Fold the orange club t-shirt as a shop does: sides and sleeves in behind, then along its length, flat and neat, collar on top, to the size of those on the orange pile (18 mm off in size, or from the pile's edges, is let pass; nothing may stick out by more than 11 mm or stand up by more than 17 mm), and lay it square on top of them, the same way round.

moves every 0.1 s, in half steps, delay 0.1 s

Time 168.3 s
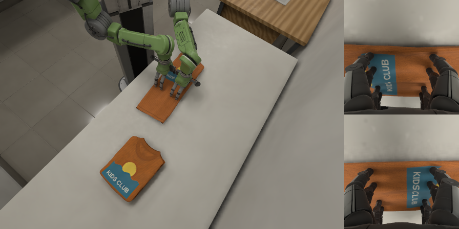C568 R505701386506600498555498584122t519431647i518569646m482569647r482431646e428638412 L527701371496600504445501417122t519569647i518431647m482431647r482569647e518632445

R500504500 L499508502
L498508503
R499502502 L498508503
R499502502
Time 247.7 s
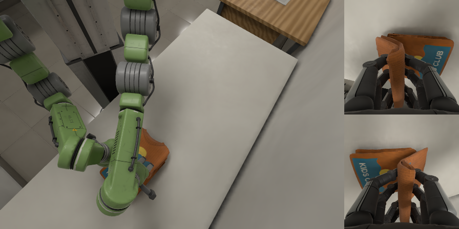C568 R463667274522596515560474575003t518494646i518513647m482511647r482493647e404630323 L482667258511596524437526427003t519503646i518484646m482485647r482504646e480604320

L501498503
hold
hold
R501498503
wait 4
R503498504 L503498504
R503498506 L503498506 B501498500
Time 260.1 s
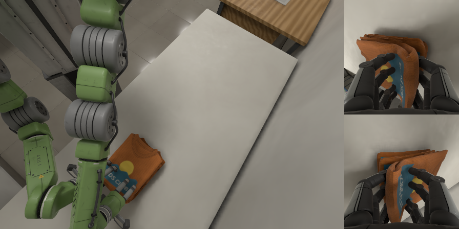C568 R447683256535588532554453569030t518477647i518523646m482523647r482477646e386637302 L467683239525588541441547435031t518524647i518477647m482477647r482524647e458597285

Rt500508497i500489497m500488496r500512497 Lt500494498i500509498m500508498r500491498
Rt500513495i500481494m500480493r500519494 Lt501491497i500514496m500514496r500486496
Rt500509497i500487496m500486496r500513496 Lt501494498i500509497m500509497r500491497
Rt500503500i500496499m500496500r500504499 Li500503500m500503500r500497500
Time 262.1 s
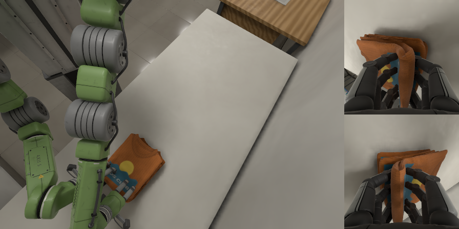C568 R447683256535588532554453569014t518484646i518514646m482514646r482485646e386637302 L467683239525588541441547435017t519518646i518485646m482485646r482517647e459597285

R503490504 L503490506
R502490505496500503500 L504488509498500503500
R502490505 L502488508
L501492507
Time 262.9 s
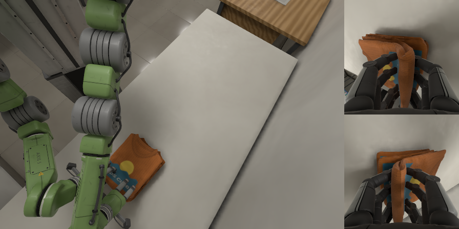C568 R447681256534589530555455570014t518484646i518514646m482514646r482485646e386637303 L467681240524589540440545435017t519518646i518485646m482485646r482517647e459600288

R501494503496500503500t500495501i500506501m500505501r500495501 L501494503496500503500t500504501i500494501m500495501r500505501
R501490503493500505500t500487501i500515501m500515501r500486501 L501490503493498505500t500512501i500486501m500486501r500513501
R499488502493500505500t500482500i500520501m500521500r500481500 L501490503492498507500t500517500i500481500m500481500r500518500
R499488502493500505500t500486500i500516500r500484500 L501490503493498505500i500484500
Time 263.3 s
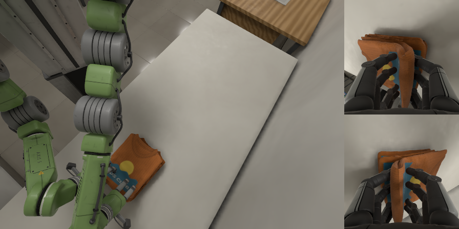C568 R447680256533591527556458572032t518475647i518523647m482523647r482477647e385636303 L467680240521591537439542433034t519526647i518476647m482476647r482524648e461603292

Rt500492499 L501492503
Li500496500
Lr500502500
hold
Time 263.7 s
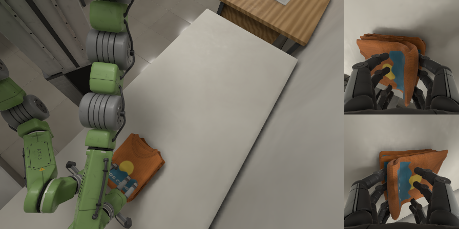C568 R447679256531592525556461573055t518464647i518536647m482535647r482464647e385636303 L467679240520592535439539431055t519535647i518464647m482465646r482535647e461604293

R501498503
hold
hold
R503498504
hold
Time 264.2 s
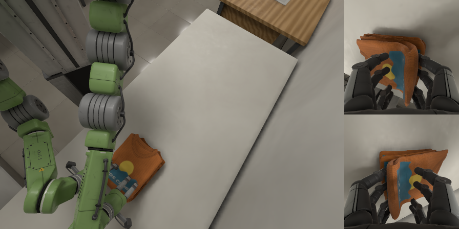C568 R447679256531592525556461573056t518464646i518536647m482536647r482464647e385636303 L467679239520592535439539431055t519536647i518464647m482464646r482536647e461604293

hold
hold
R499498502496500503500t500495500i500506500m500506500r500494500 L499496502496500503500t500506500i500495500m500494500r500505500
R497496501493500505500t500489500i500511500m500512500r500489500 L499494502493500505500t500511500i500489500m500489500r500511500
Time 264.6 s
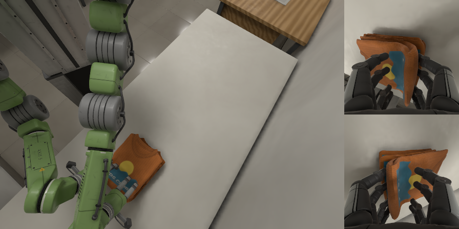C568 R447679256530592524557462573058t518463646i518537647m482537647r482463647e385636304 L467679239519592534439538431058t519537647i518463647m482463646r482537647e461604293

R497494501491502509500t500485500i500516500m500516500r500484500 L499494502491500509500t500515500i500484500m500484500r500515500
R498492499490502510500t500483500i500517500m500517500r500483500 L499494502490500510500t500517500i500482500m500483500r500517500
R498492499490502510500t500483500i500518499m500518499r500482499 L498492499490500510500t500518500i500482500m500482500r500518500
R498494499489500508500t500486500i500515499m500515499r500485499 L498492499490498510500t500514500i500485500m500484500r500516500
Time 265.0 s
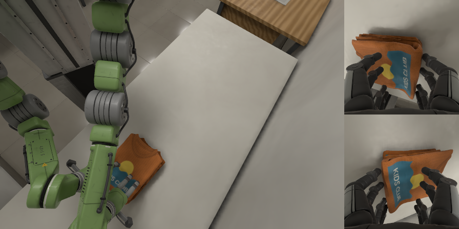C568 R446678255524595518560471575099t518442647i518557647m482557647r482443647e385636304 L466678239513595527436529429100t519558647i518443647m482443647r482557647e463608298

R498494499491500509500t500491500m500510500 L498494499491498509500t500509499i500490499r500510499
R497494501492502507500i500505500 L497496501493500505500
Rr500498500 L499496502
R499500502499500502500 L500498504499500502500
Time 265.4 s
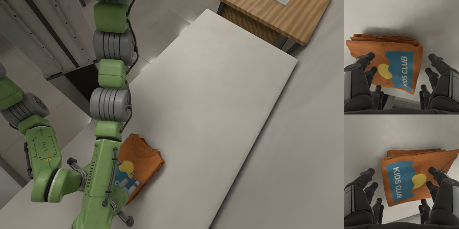C568 R446677255520597512562478576118t518433647i518567646m482567647r482433646e385636305 L465677238509597522436523427118t519567646i518433646m482433647r482567647e464610301

hold
L499498502
hold
hold
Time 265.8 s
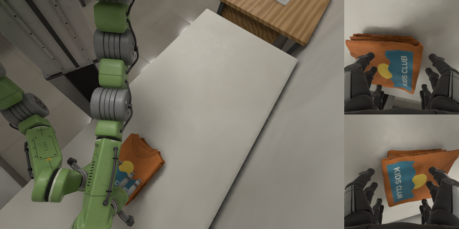C568 R446677254520597512561478576118t518433647i518567647m482567647r482433646e386635305 L465677238508597522436522427118t519567646i518433646m482433647r482567647e464610301

L499500502
hold
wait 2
R501502503501502498500 L499504502
R501506503 L499510502501502498500
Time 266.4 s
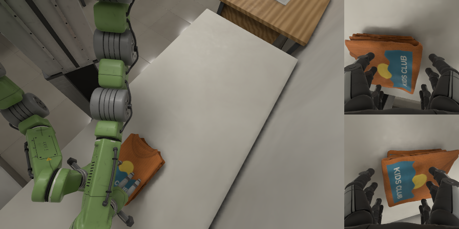C568 R446677254520597512561478576118t518433647i518567647m482567647r482433646e385636305 L465677238508597522436522427118t519567646i518433646m482433647r482567647e464610301

R501510503502502497500 L501514503502502497500
R501512503 L503512504502502497500
R502510505504502497500 L503510504502502497500
R504506509 L503508506
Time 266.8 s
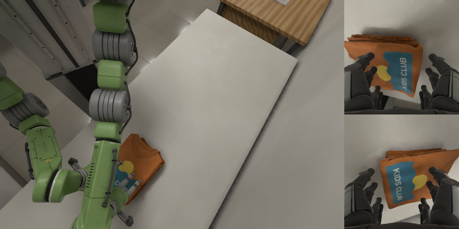C568 R446680255522597513562475575118t518433647i518567647m482567647r482433646e385636305 L465680238510597524435525428118t519567646i518433646m482433647r482567647e463610300

R504502509 L505506507
R505500507 L507502508
R505500507 L506498510
R505500507 L504498509
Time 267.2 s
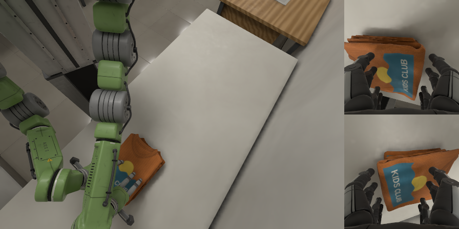C568 R447680256523596514562474574118t518433647i518567647m482567647r482433646e385636305 L466681239511596524435525428118t519567646i518433646m482433647r482567647e464611301

R504498509 L503498506
R503498506 L503500506
R503498506 L505498507
R503500506 L505498507
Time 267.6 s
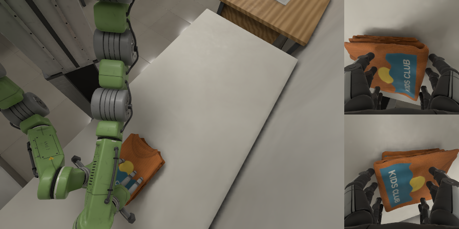C568 R448680257523596514562474574118t518433647i518567647m482567647r482433646e385636306 L467682240511596524435525428118t519567646i518433646m482433647r482567647e464612302

R503500506 L503498506
R503498506 L502498505
R503498506 L502498505
R503498506 L503500506
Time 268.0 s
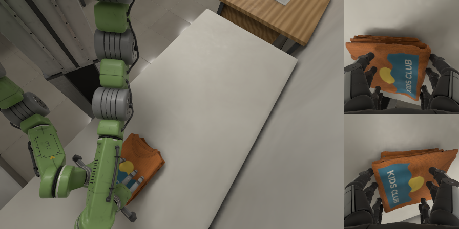C568 R448680258523596514562474574118t518433647i518567647m482567647r482433646e385637306 L468681241511596524435525428118t519567646i518433646m482433647r482567647e464612303

hold
hold
R501500503 L501498503
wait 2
R501498503
hold
R498498499 L499498502
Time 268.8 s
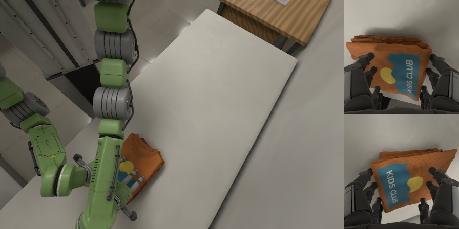C568 R449680258523596514562474574118t518433647i518567647m482567647r482433646e385637306 L468681241511596524435525428118t519567646i518433646m482433647r482567646e464612303

R497498498 L497498498
R494498494 L494496494
R491496492 L493494492
R490494490 L491492491
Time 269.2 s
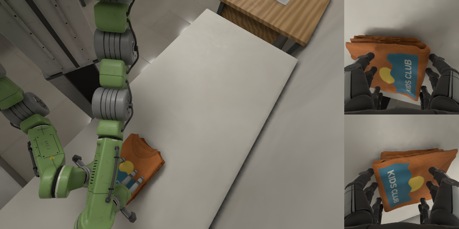C568 R448680257523596515562474574118t518433647i518567647m482567647r482433646e385636306 L467681240511596524435526428118t519567646i518433646m482433647r482567646e464611302

R490490490 L492488489
R487486490 L496484491
R484482491 L498480492
R485480494498498499500 L502476497498500503500
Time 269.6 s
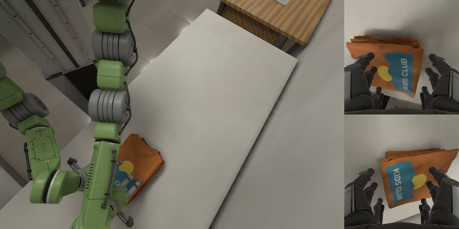C568 R445677254523596515562474574118t518433647i518567647m482567647r482433646e385636305 L466678237511596524435526428118t519567646i518433646m482433647r482567646e463609299

R485478494496496500500 L506472497497500505500
R484478496497494501500 L512474500496498507500
R483478497497494501500 L515474502494498506500
R483478497497494501500 L519474504494498506500
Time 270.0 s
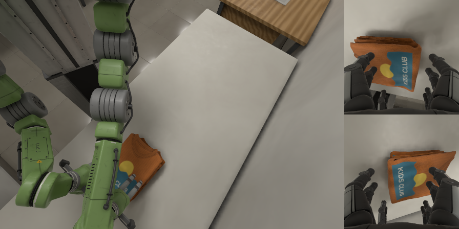C568 R441673253523596513559475577118t518433647i518567647m482567647r482433646e384634305 L468673236507598521435520427118t519567646i518433646m482433647r482567646e465608300

R480478498496496500500 L524474506496500507500
R477480501496496500500 L526476510496500507500
R477482501497494501500 L528478511496498507500
R474486501497494501500 L532480513496498507500
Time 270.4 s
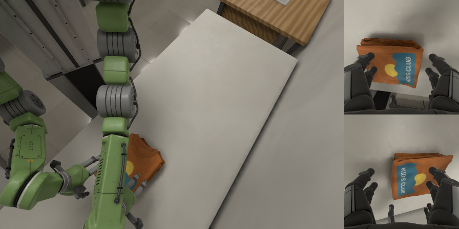C568 R436669252523597512556477579118t518433647i518567647m482567647r482433646e383633307 L473668238502598518434514426118t519567646i518433646m482433647r482567646e469609304

R474488501497494501500 L536482513496498507500
R471490502496494500500 L540486515496498507500
R469492501 L541488516494498506500
R467494502497496501500 L543490517494498506500
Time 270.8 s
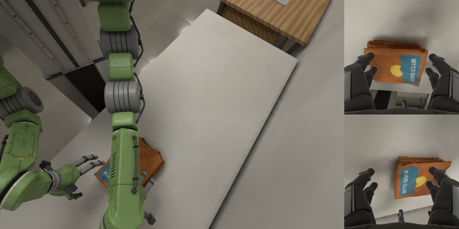C568 R430667252523597510553479582118t518433647i518567647m482567647r482433646e381632310 L481665240496599514435508425118t519567646i518433646m482433647r482567646e473609308

R467496502497494501500 L542492519496500507500
R464498503496494500500 L544494520496500507500
R462502502496494500500 L546496521496498507500
R462504502497494501500 L546500521497498505500
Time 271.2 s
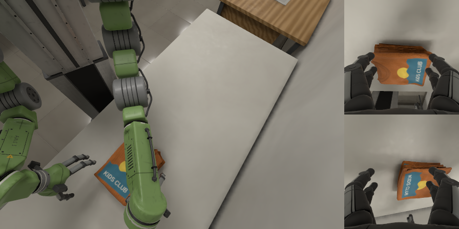C568 R423667252522597509550481585118t518433647i518567647m482567647r482433646e379631314 L490664244491599511435502424118t519567646i518433646m482433647r482567646e478610312

R463504500496496503500 L543502522497498505500
R465506501496496503500 L539502520494498506500
R469506503497494501500 L533500519494500506500
R476504502496494500500 L525500516496500507500
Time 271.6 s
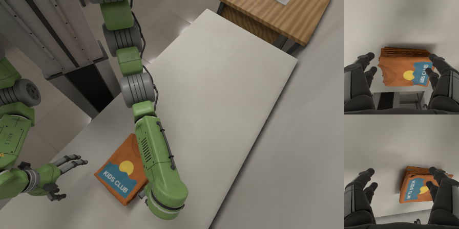C568 R415668252522597508546483587118t518433647i518567647m482567647r482433646e379630317 L499664247486599507436497423118t519567646i518433646m482433647r482567646e482611315

R480504503496496500500 L520502513496498507500
R483502502497496501500 L516502512494498506500
R488502500497494501500 L511500509495498504500
R495500502 L506500506498500503500
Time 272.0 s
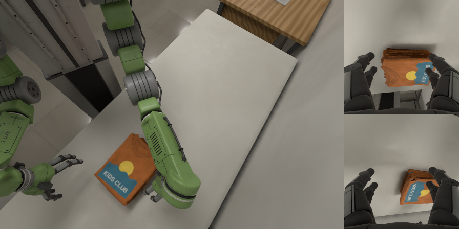C568 R412669252521598506543485589118t518433647i518567647m482567647r482433646e378630319 L502665249482598504437491423118t519567646i518433646m482433647r482567646e484613318

L501500503
hold
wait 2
R499500502
R497500501
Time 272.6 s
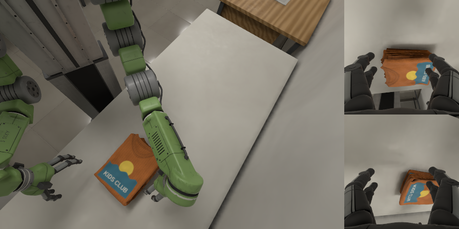C568 R412669252521598506543485589118t518433647i518567647m482567647r482433646e378630319 L502665249481598504437491423118t519567646i518433646m482433647r482567646e484613318

hold
R499500502
hold
hold
R506500497499502502500
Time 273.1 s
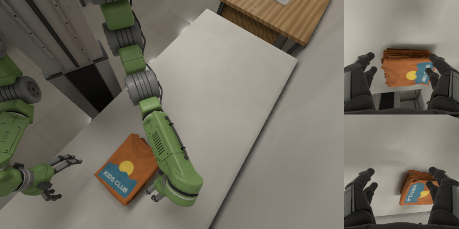C568 R412669252521598506543485589118t518433647i518567647m482567647r482433646e378630319 L502665249481598504437491423118t519567646i518433646m482433647r482567646e484613318

R518500489498506503500
R527502481499508506500
R534504476500510509500
R537506475499512511500
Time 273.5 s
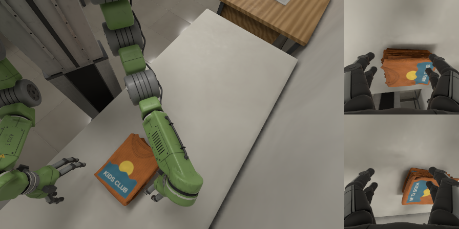C568 R417670248517598504548488587118t518433647i518567647m482567647r482433646e379631314 L502665249481598504437491423118t519567646i518433646m482433647r482567646e484613318

R534506476497512510500
R531506478498512508500
R527508481498512508500
R525510484499512511500
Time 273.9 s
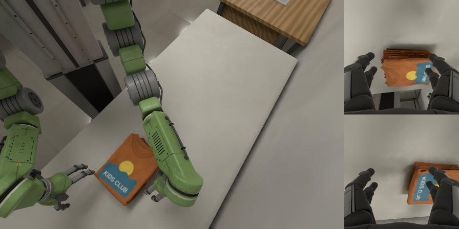C568 R423672242510599502556493582118t518433647i518567647m482567647r482433646e383632307 L502665249481598504437491423118t519567646i518433646m482433647r482567646e484613318

R521512487499512511500
R518514487498512508500
R516514488498510508500
R511510492498508508500
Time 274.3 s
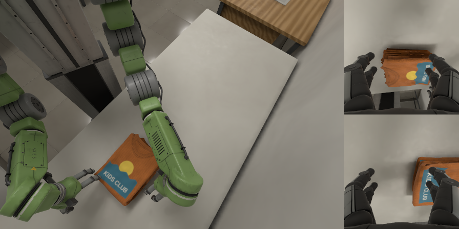C568 R428675239503600500563498577118t518433647i518567647m482567647r482433646e386633302 L502665249481598504437491423118t519567646i518433646m482433647r482567646e484613318

R505510498499506506500
R502508501499504502500
R499508502
R497510501
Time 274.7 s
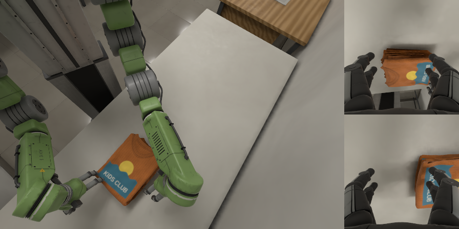C568 R428677239500600500566500575118t518433647i518567647m482567647r482433646e387633301 L502665249481598504437491423118t519567646i518433646m482433647r482567646e484613318

R498512499
R500514500
R499514502
R499514502
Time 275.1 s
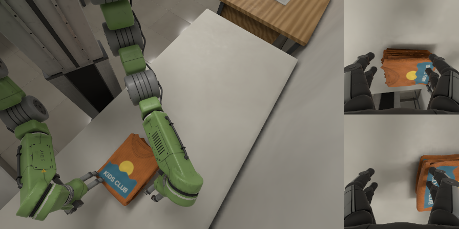C568 R428680238500600500566500575118t518433647i518567647m482567647r482433646e387634302 L502665249481598504437491423118t519567646i518433646m482433647r482567646e484613318

R497516501
R497516501
R497514501
R499512502
